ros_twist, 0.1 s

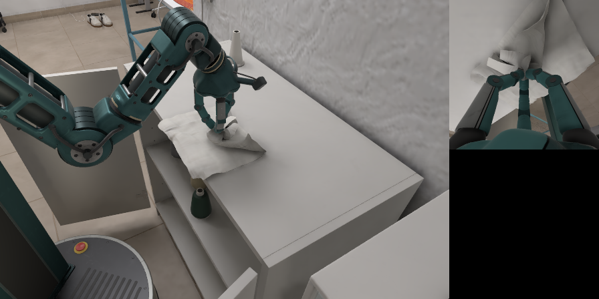R 405 295 841, 0 0 -100, -51 -86 0, 3, tips 0 -9 154, 10 6 155, -8 5 154. Camera 570 -262 1287, -19 72 -67, 97 26 1

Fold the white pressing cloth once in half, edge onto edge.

twist: {linear: {x: 0.006, y: 0.009, z: 0.000}, angular: {x: 0.00, y: 0.00, z: 0.00}}
gripper: {position: 0.000}
thumb: {thumb_x: 0.000, thumb_y: 0.000, thumb_z: 0.000}
index: {index_x: 0.000, index_y: 0.000, index_z: 0.000}
middle: {middle_x: 0.000, middle_y: 0.000, middle_z: 0.000}
